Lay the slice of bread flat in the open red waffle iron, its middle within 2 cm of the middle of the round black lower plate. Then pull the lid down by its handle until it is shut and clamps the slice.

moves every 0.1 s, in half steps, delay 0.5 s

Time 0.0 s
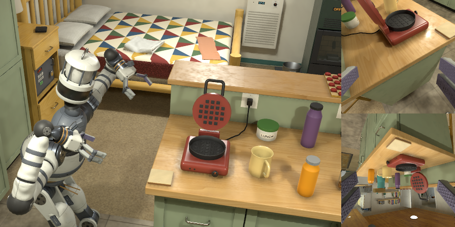C529 R438732594575556536459497591120e376758545 L471732719569560459440515422120e425741794

hold
R500498498
R500492496500500496500
R497484490501500492500
R494472480501502488500
R491462473502502484500
R489452467502502478500e510508501
R482444460503502474500e514510501
R477436452503502470500e514514499
R471436447503502468500e518514498
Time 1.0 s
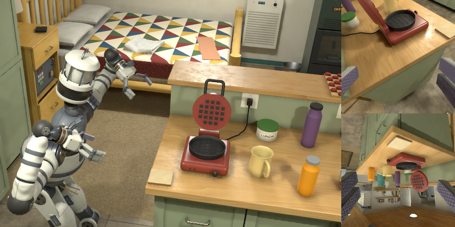C529 R437730592577553536459499591120e376759545 L471732719569560459440515422120e425741794

R464434441503500466500e524508500
R458430440504500463500e524506500
R455434434508500461500e532506501
R456438426514498462500e538508500
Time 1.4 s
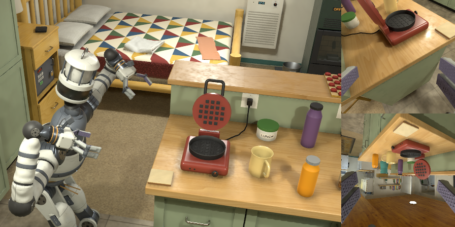C529 R433717583586536536460505592120e378761545 L471732719569560459440515422120e424741794

R455434416518496460500e540498500
R457442414520494462500e544496502
R462446419520494462500e542488502
R467452427519492466500e545480504
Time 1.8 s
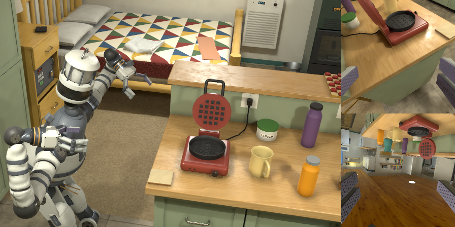C529 R426705573592515537462512592120e383763545 L471732719569560459440515422120e424741794

R475458434517490470500e547474505
R480460444513488471500e541470506
R486462455510488475500e535464507
R490464465508488477500e531464507
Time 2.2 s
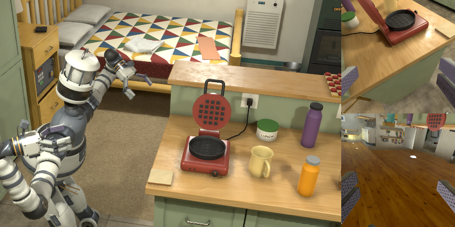C529 R416692555590484541461511591120e391762545 L471732719569559458440515422120e424741794

R493466473506488481500e527466509
R496468480504490483500e519464506
R495472486503492488500e517466508
R495476492503492490500e511472505
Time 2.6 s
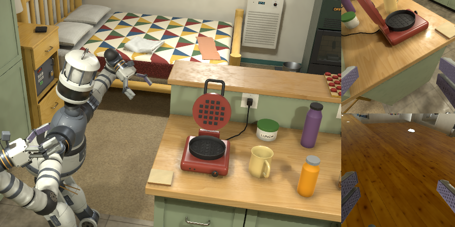C529 R411684543580462546455511588120e399755546 L471732719569559458440515422120e425741794

R500482496501494492500e511480505
R498486498e504488504
R500494500500498498500e502496502
Re502496502
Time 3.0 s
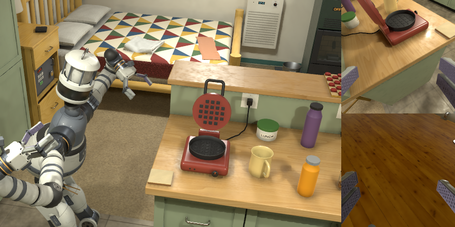C529 R409677537570451552449515584120e403747547 L471732719569559459440515422120e424741794

hold
hold
hold
hold
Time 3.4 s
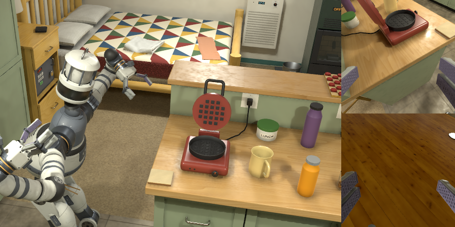C529 R408673537566448554446517583120e404744548 L471732719569560459440515422120e425741794

R504498502500494496500
R511492509501482490500
R520488518500466484500
R522484522501448474500
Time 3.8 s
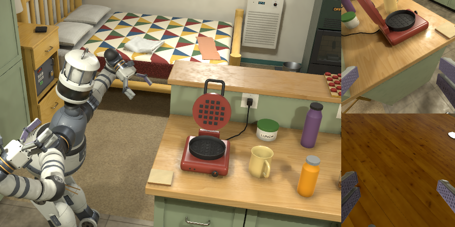C529 R409673537565447554446517582120e404744548 L471732719569560459440515422120e424741794

R516480519504432457500
R503482506508420437500e584460556
R495490488514412420500e581450568
R502498478521406411500e572444573
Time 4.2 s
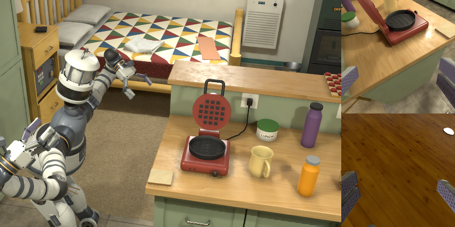C529 R411672539554443562437521575120e409743550 L471732719569560459440515422120e424741794

R522504476529404411500e564444576
R544504482534404416500e551442585
R568504495535406428500
R579498510534412440500
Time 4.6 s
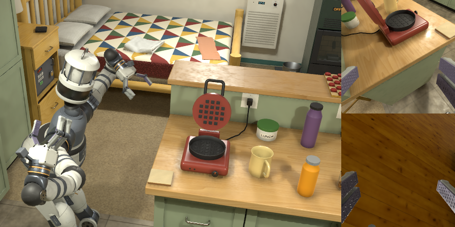C529 R412669539477431569423556530120e425736560 L471732719569560459440515422120e425741794

R579492522530422457500
R569488527523436468500
R551490525514454479500
R527496513509474489500
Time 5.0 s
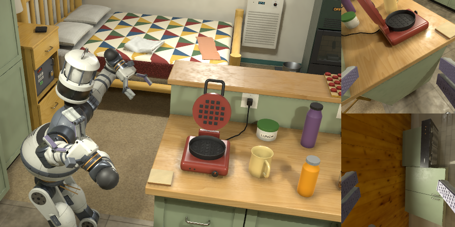C529 R420670536415451522451587506120e436725576 L471732719569560459440515422120e424741794

R511498505
hold
hold
hold
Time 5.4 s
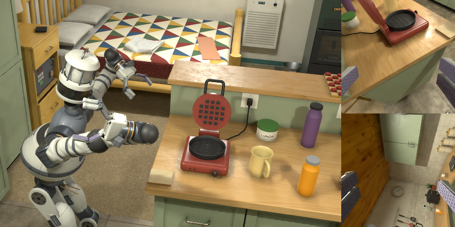C529 R434668541407475473473596503120e439718588 L471732719569560459440515422120e424741794

hold
R500504496502500500500
R499510488508498497500
R496520478516496496500
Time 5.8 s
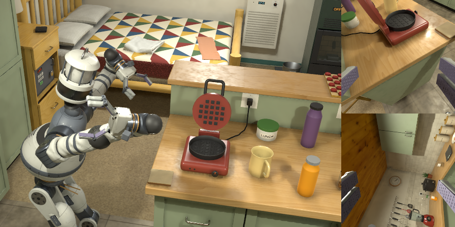C529 R436668541408477468474597504120e440717591 L471732719569560459440515422120e424741794

R495530468523494494500
R498542462531492493500
R501552454539490492500
R505564451545486491500e493490493
R511574453551482491500e492486499
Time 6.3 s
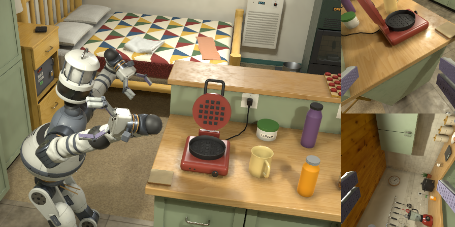C529 R436670540408479467475597507120e440717591 L471732719569560459440515422120e424741794

R522582458555478490500e492488503
R533588465560474492500e492490501
R544594474562468492500e492484503
R557600486565464491500e488488505
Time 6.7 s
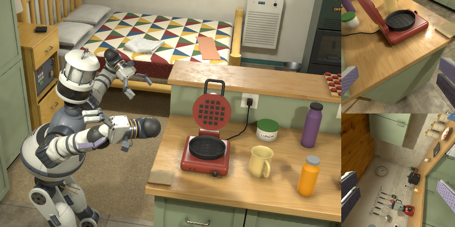C529 R435681530410495457479592533120e439716589 L471732719569560459440515422120e424741794

R567592503563458492500e490482505
R574586519563454492500e487480507
R582582536560450494500e488484505
R584562554556448492500e482476506
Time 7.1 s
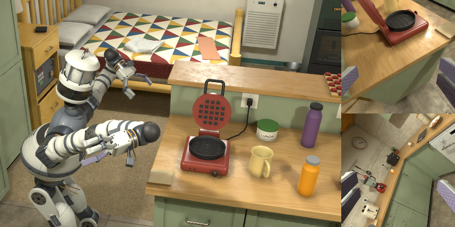C529 R440697523418518446476575561120e437714590 L471732719569560459440515422120e425741794

R585554568554444495500e485480508
R582536578548442493500e480476504
R577524587543444492500e480480506
R570510594537444492500e482480506
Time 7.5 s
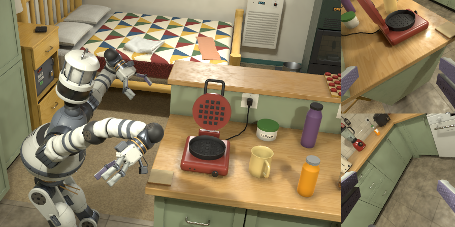C529 R457718526440551438453540579120e435711591 L471732719569559459440515422120e425741794

R560498595533446493500e480480506
R547490590527450491500e482480502
R538484581523456492500e482486502
R529484573517460492500e486486499
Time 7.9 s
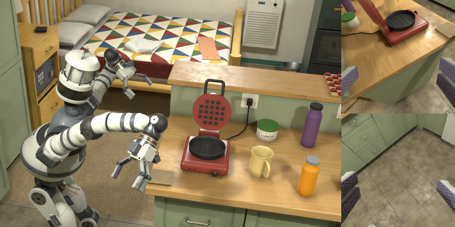C529 R473726539464571440427519566120e432707593 L471732719569560459440515422120e425741794

R522482562514468495500e486492501
R515484549512474495500
R509488533508482495500
R504494518506490497500
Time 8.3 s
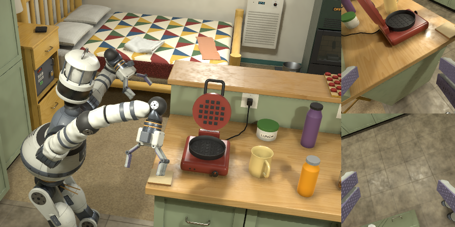C529 R485725558490585448408512537120e428703594 L471732719569560459440515422120e425741794

R501498508
hold
hold
hold
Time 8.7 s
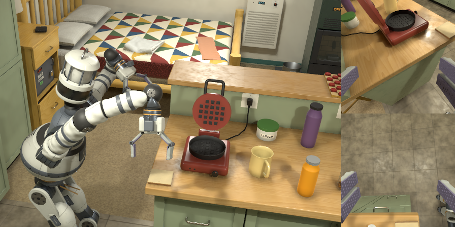C529 R489721570504589455402513517120e426701595 L471732719569560459440515422120e425741794

R497516506506492495500
R492534517511480491500
R487554527519468486500e435506410
R484566538523460484500e439534389
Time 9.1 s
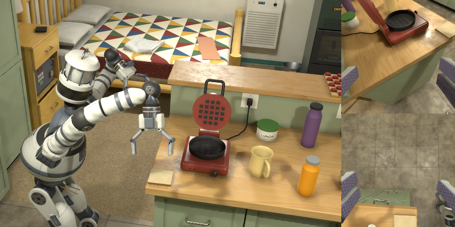C529 R489721572506590457402514514120e426700595 L471732719569560459440515422120e425741794

R486574544526454481500e447554387
R486574544528454481500e457572394
R488574543530454483500e468586405
R490576543530454483500e476598416
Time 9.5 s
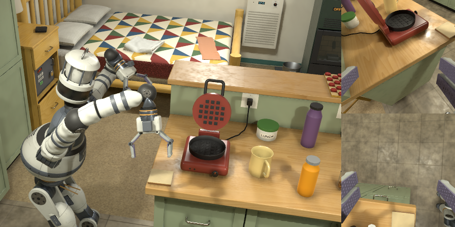C529 R488727575516592464402518503120e417700585 L471732719569559458440515422120e424741794

R492578543528452483500e477602428
R494578543528452483500e476602440
R498576542528454481500
R500576542528454481500
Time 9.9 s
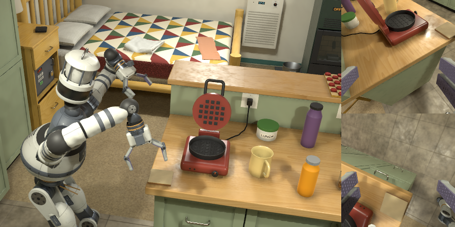C529 R485743584537592489409533476120e408714563 L471732719569559458440515422120e424741794

R504578544528452483500
R508576541528454483500
R512576541528454481500
R514574539528454481500
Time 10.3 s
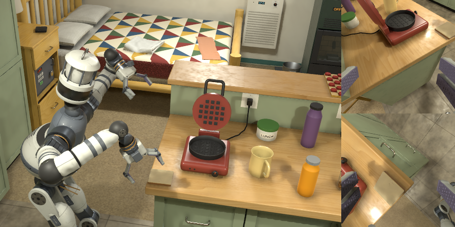C529 R484761595548584524429553454120e402733551 L471732719569559458440515422120e425741794

R518574538526458481500
R524572538523464484500
R521560532515478490500
R517548526
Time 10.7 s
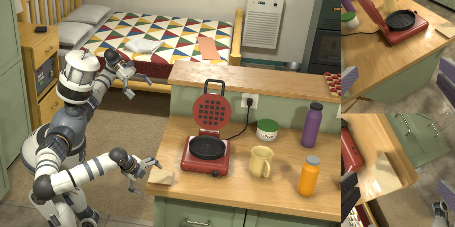C529 R486775602545573551451568446120e399745547 L471732719569560458440515422120e425741794

R510526515
hold
hold
R500500500500500498500
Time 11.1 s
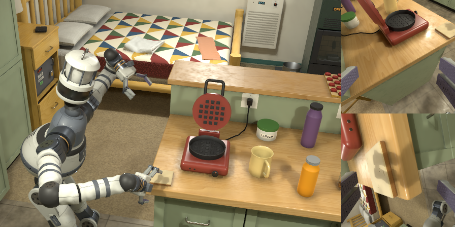C529 R490789610537559572473581447120e405751547 L471732719569560459440515422120e425741794

hold
hold
R500514498
R500526498
R500530500
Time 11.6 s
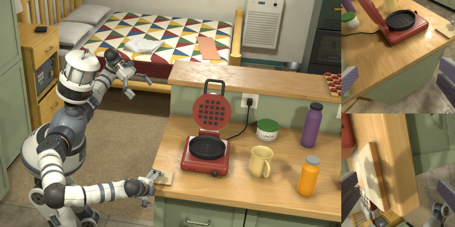C529 R492792612537559572473581448120e407752548 L471732719569560459440515422120e425741794

R500522500
R499514490
R496506480
R495502472
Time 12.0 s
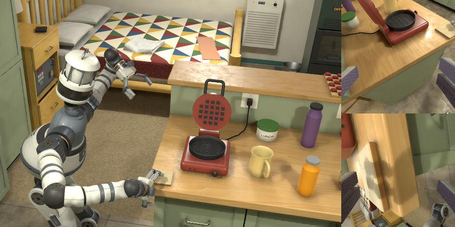C529 R492794612537559572474581448120e407753548 L471732719569560459440515422120e425741794

R495502468
R497502466
R496500464
R495500466
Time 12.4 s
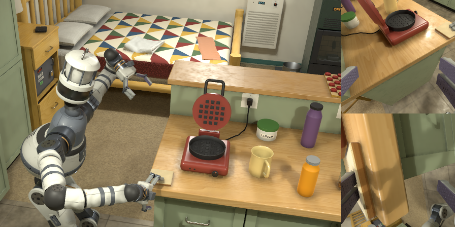C529 R491798611537558572474581448120e406754548 L471732719569560458440515422120e425741794

R495502470
R496500478
R499498486
R499498494
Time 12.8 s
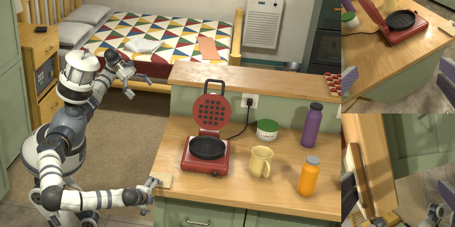C529 R490798604537558572474581448120e404755547 L471732719569560458440515422120e425741794

R500500498
hold
hold
R502490502500500500460
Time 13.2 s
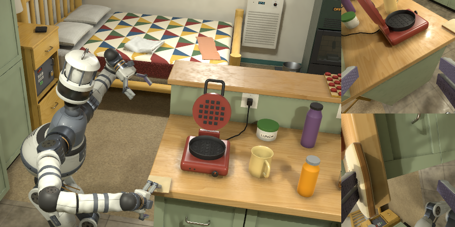C529 R489798599537558572474581448120e402755546 L471732719569560458440515422120e425741794

R503478506500500500460
R505464510500500500460
R505456512502500500500
R505450512
R505454512502500500460
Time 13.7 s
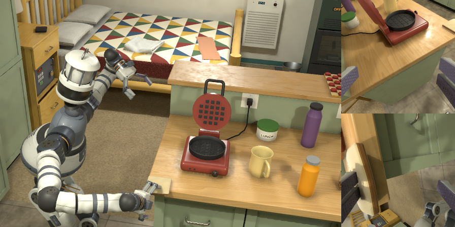C529 R489798598537558572474581448120e402755546 L471732719569560459440515422120e425741794

R505470508502500500460
R502490504500500500460
R500498500500500498468
R500500500500500498476
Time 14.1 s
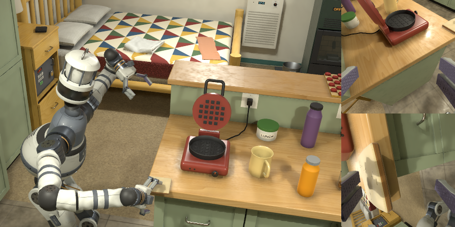C529 R490790600537558572473581448095e403753547 L471732719569560459440515422120e425741794

hold
hold
hold
R500498500
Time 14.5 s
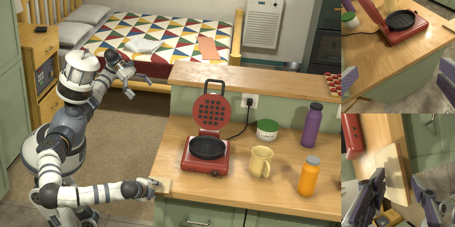C529 R491785601537558573473582449024e403752547 L471732719569560459440515422120e425741794

R500484498
R500464498
R500438498
R500420500502502500500
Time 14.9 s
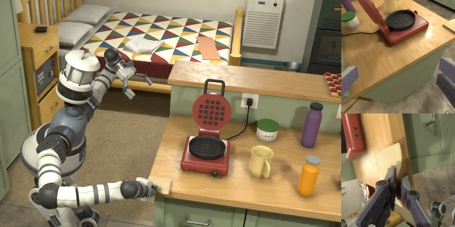C529 R491785601538557573474582449007e403752547 L471732719569560459440515422120e425741794

R504404504504508500500
R507398509504514498500
R514396519506516495500
R521402532506514495500
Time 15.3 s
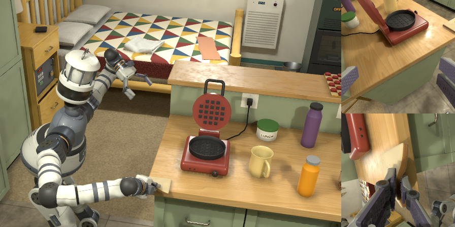C529 R491775601538557572474582449007e403750547 L471732719569560459440515422120e425741794

R535414547506514495500
R546430562506516495500
R557448573506518495500
R564466578506518495500
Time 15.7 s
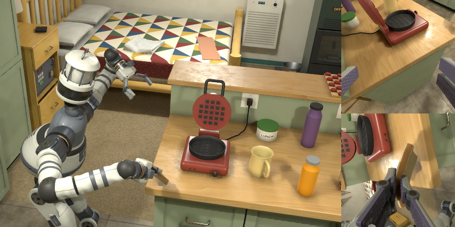C529 R492757603545555570471584453006e403744548 L471732719569560459440515422120e425741794

R568482582505516493500
R570494581505516493500
R572500579507516493500
R572506577507518493500
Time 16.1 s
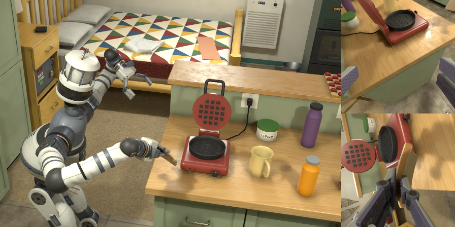C529 R502742615554552567468586459006e412735553 L471732719569560459440515422120e425741794

R574512577505518493500
R574514577505516493500e551466573
R574518575504514496500e552478577
R573520571504512496500e554488583
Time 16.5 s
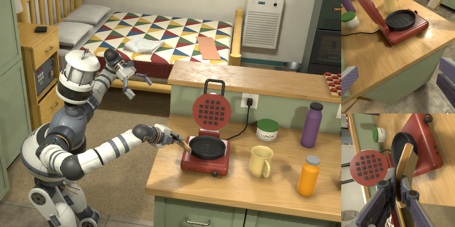C529 R518739634563547562466588467006e424728563 L471732719569560459440515421120e425741794

R569526564e554508577
R560522554e547520566
R546524540
R533516525
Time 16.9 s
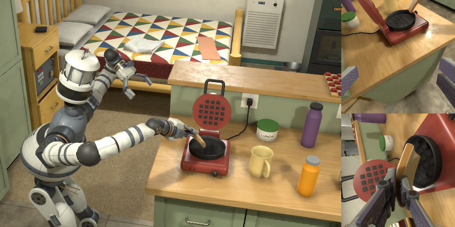C529 R532741648570544556466590472006e436723578 L471732719569559459440515421120e425741794

R517510512
hold
hold
hold
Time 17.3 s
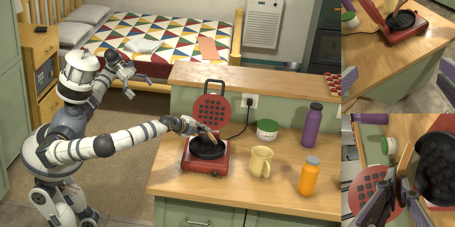C529 R545746660571543555465590474006e446727592 L471732719569560459440515421120e425741794

hold
hold
hold
R500512498498500502500
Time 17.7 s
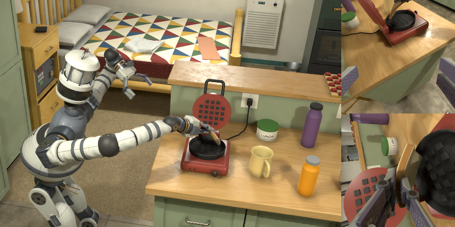C529 R547747661572542555466591474006e448728594 L471732719569560459440515422120e425741794

R500526498496500504500
R496540496495500507500
R491544495493500509500
R489546491493500509500
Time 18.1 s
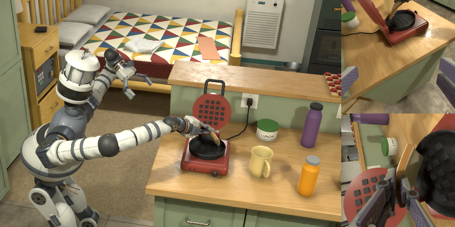C529 R547747661572543555466591474006e448728594 L471732719569560459440515422120e425741794

R487546489493500509500
R485546487493500509500
R482542486493500509506
R485536487495500509500
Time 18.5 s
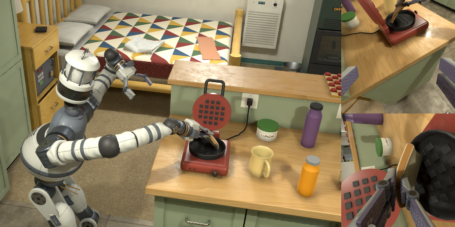C529 R546754660570548553462588471006e448729594 L471732719569560459440515422120e425741794

R489526491495500507513
R496508498
R502492504498500502504
R505490506
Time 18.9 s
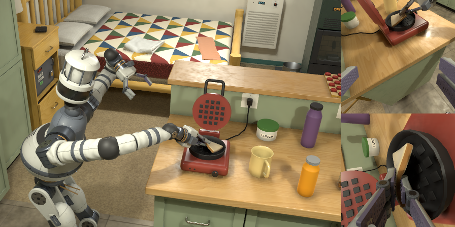C529 R543764658567554551457584467006e448730592 L471732719569560458440515422120e425741794

hold
hold
hold
R489490491 L516486500496496500500
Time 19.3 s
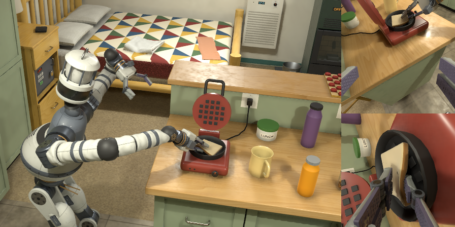C529 R542766657566557549454582465024e448730592 L471732719569560459440515422120e425741794

R476478480 L534470501492490503500
R463464468 L556454498486486503500
R450458459 L572442499482482504483
R436448446e442460441 L582436500480478504500
R427446437500500502506 L586434497478476502467
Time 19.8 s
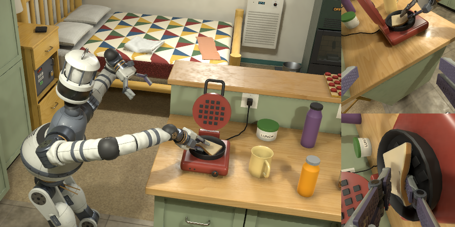C529 R542766658565558549454582465023e447729591 L471732719569559459440515421120e425741794

R424448427 L590434497478474502500
R424454421500498502533 L592438497478474502462
R427462415 L594444495478476502500
R427468411500498502540 L598446494478476502482
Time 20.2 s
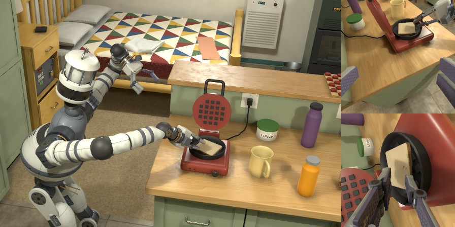C529 R533758650566557549455582465023e438722581 L484722719571558460448504414120e433734788

R428474407498500502540 L602454492480476500500
R430480404498500502540 L603464488480476500500
R434484404500498502540 L601480484482478500500
R436490402500498502540e435558454 L595494483486482499500
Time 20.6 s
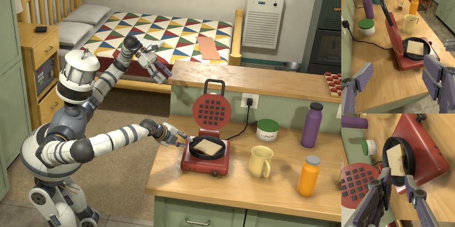C529 R517747635566557549455582466024e422721566 L502709718575556464464488408071e441725779

R436494400498498502519e440566460 L575506485492488499500
R438498400498500502500 L551512487
R445496409 L525508493
R454500422 L508504499500500496500
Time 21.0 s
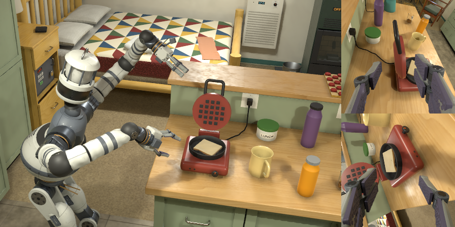C529 R502742616566557549455582466089e406728553 L523700715578554468479474406055e449719767

R466500441
R476500458
R488500477
hold
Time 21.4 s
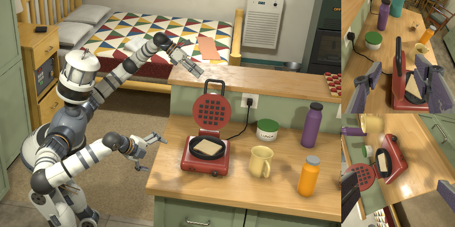C529 R487741593566557549455582466120e393740547 L537702712580553471486469406055e454718760

hold
hold
L514510495500500500494
L529520489500500500485
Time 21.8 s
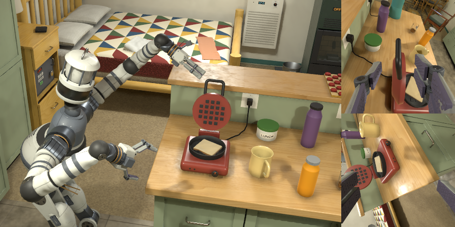C529 R482741584566557549455582466120e388744546 L537702712580552470485469406055e454719761

L543528484
L545528484500500500479
L541524486
L533520489
